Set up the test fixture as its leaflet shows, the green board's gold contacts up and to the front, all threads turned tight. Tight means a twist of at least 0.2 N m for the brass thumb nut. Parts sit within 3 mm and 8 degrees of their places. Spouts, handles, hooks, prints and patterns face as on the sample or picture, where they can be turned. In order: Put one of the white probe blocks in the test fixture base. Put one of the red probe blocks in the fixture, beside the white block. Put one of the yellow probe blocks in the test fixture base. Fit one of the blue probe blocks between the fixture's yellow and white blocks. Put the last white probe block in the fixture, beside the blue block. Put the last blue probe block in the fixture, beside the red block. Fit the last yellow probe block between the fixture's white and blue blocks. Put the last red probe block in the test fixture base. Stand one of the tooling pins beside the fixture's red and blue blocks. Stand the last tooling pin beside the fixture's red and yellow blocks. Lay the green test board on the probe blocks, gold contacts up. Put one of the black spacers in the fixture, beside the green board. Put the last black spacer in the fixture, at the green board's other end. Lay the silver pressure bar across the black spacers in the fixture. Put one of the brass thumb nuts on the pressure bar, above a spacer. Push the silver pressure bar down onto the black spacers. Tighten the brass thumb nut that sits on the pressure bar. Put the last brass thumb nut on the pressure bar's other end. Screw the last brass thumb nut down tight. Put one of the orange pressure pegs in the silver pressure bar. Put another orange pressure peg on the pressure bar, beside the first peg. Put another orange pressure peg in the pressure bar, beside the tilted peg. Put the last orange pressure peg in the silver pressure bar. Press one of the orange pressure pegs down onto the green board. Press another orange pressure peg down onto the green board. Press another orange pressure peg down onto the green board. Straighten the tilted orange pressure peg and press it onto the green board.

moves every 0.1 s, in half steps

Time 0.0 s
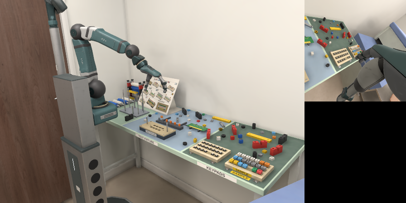C517 R500579556500600501592500460096t515488623i521606624m504606625e395498597

hold
Rm500498500
Ri498500500m500481499
Ri496500500m500456485
Ri495500500m501445462
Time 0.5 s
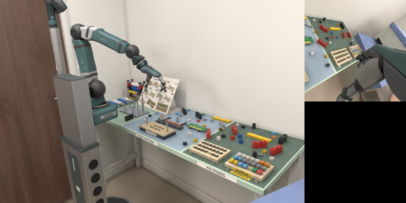C517 R500579556500600501592500460085t515488623i518605624m504572617e395498597

Rm502460457
Ri498500500m502483469
Rm501496487
Rm500499493
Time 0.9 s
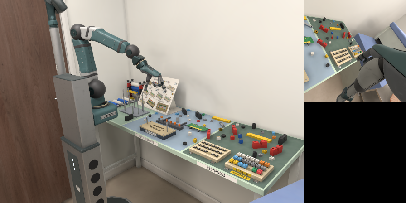C517 R500579556500600501592500460071t515488623i516605624m506544579e395498597

Rt500501500i500499500
R503500509500496500500t500512501i500489501m500500497
R507500522498490499500t500513501i500488501
R514500543497482501500t500514501i500485501
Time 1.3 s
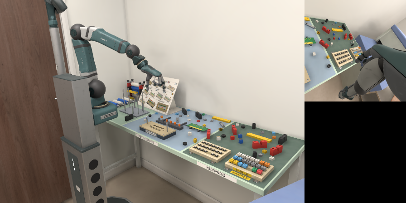C517 R501579559500600499593499465054t515499624i516594625m506544575e395498597

R522500568496474499500t500513500i500486500
R527500585496466499500t500513500i500487500
R531500598494462498500t500513500i500488500
R532500603494462498500t500511500i500489500
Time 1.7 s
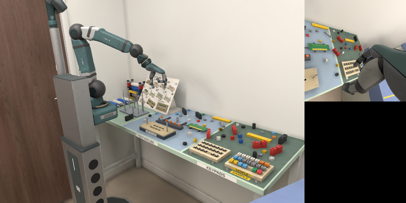C517 R507579577501600495599498489030t515515625i516577625m506544575e394498594

R533500606494462498500t500509500i500495500
R533500609495462497500t500502500i499496500
R534500611495462497500t500502500
R535500614495460497500i500498500
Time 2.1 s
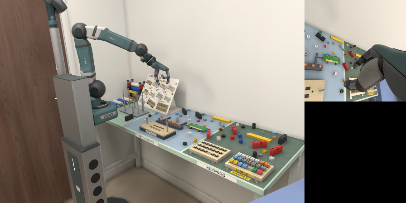C517 R514579598505599491599497517023t515520625i515572625m506544574e399497590

R532500618493460496500t501506499i501493499m500500498
R524500619494462494500t500502500i500497500m500500499
R511500620496462495500i500501500m500500501
R497500620496464495500m500500501
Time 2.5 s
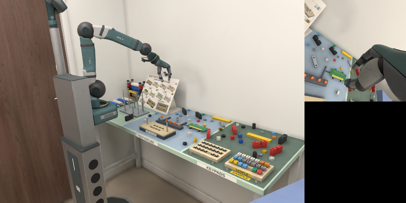C517 R518579621511599488590495544019t515523624i516570625m506544574e407496590

R486500623496464495500
R478500620496462495500
R472500618496464495500
R470500617496464495500
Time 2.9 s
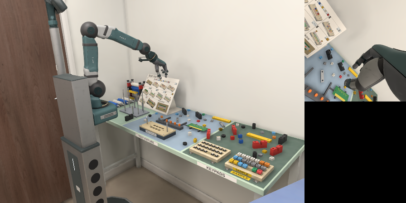C517 R514579645518598488575494566020t515522625i516571625m506544574e412496591

R470502617497466493500
R464502615497466493500
R454500613497466493500
R444500609499466494500
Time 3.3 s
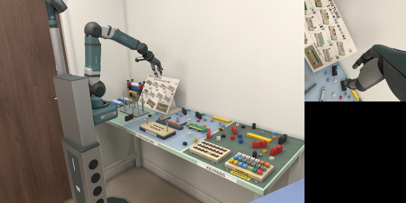C517 R507579667525596491556493583020t515522625i516571625m506544574e416497595

R437500602499466494500
R430500598499466494500
R427500596499466494500
R427500596499468494500
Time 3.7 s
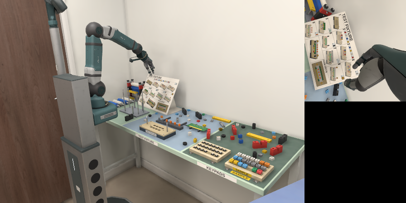C517 R495578685531595495537493593020t515522625i516571625m506544574e417497598

R427502596499468494500
R422502592499468494500
R416500586499468494500
R410498577500468493500
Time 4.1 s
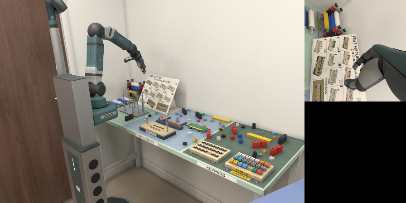C517 R480579703536593501514494599020t515522625i516571625m506544574e418498604

R402500567502470494500
R395502557502470494500
R390502550501470496500
R390500547499468494500
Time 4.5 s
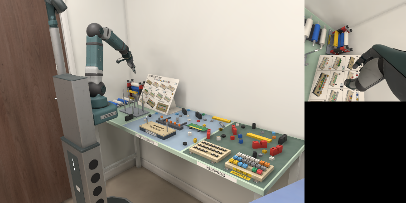C517 R457579717539591510489493599020t515522625i516571625m506544574e416498606

R390500547502468494500
R390500547502470494500
R389500544501470496500
R389500544502470494500
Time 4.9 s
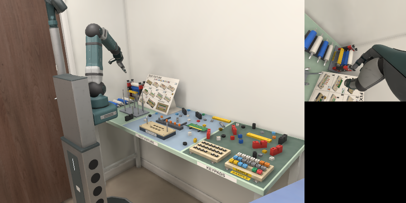C517 R435578726540589520467494594020t515522625i516571625m506544574e414498609

R389502544503472495500
R389502544503472495500
R389500544502472494500
R395500543502474494500
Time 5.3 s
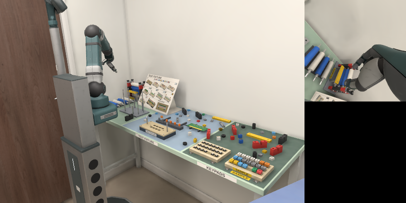C517 R413578736540587529448495585020t515522625i516571625m506544574e411500615

R400502539502476497500
R417500531502480497500
R440500522502486497500
R465500513503492499500
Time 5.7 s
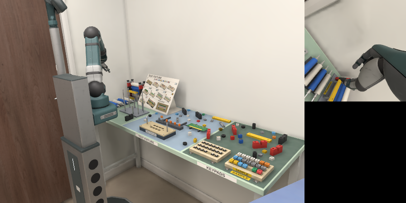C517 R398579742538586535438496578020t515522625i516571625m506544574e407502621

R483500503
hold
R498500499500500500500
hold
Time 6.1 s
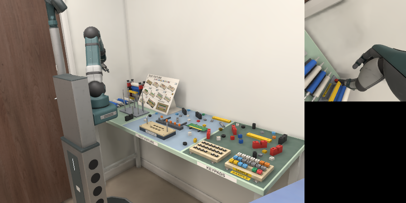C517 R397579743538586536437495578020t515522625i516571625m506544574e407502621

B495500500
B481500500
B467500500
B460500500
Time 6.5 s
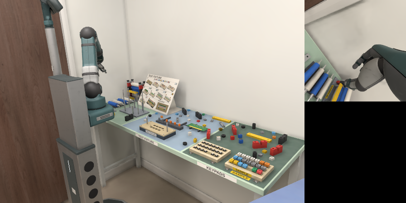C517 R390579736537586536437495578020t515522625i516571625m506544574e402502616

R498496496 B464500501
B478500501
B494500498
B501500493
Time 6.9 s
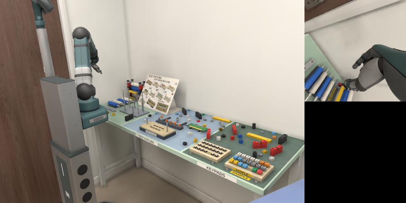C517 R385578730538585536437495578020t515522625i516571625m506544574e395502609

B501500486
B500500479
R498498496 B500500472
B500500465
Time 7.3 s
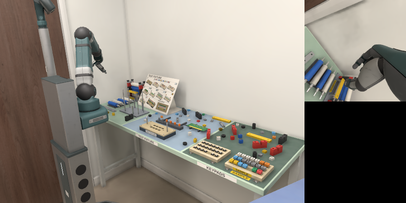C517 R397579730540585533443495582020t515522625i516571625m506544574e397502609

B500500459
R501498498 B500500453
R501498498 B500500448
B500500442
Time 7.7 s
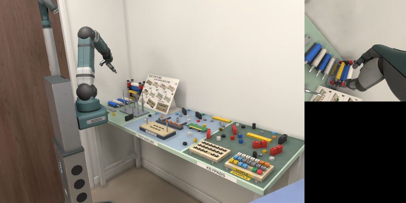C517 R420578727544585527455495589020t515522625i516571625m506544574e403502607

B500500437
B500500432
R501500498 B500500429
B500500425
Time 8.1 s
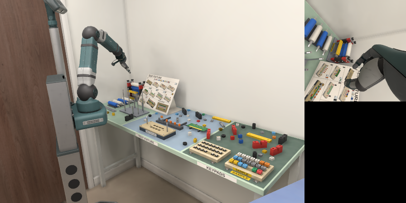C517 R448579719548585519472495596020t515522625i516571625m506544574e410502603

B500500422
B500500419
B500500417
B500500415
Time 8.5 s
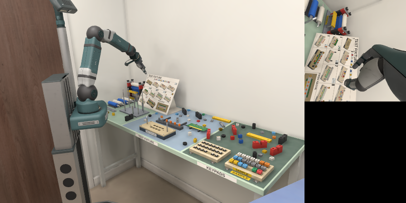C517 R486579697552585505498495600020t515522625i516571625m506544574e418502597

R501500498 B500500414
B500500413
B500500413
B500500414
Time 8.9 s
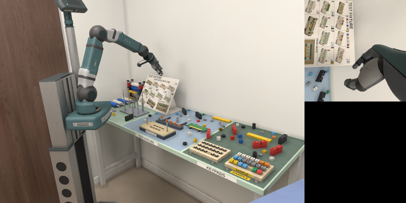C517 R513579672551585493521495598020t515522625i516571625m506544574e424502588

B500500415
B500500417
B500500420
B500500423
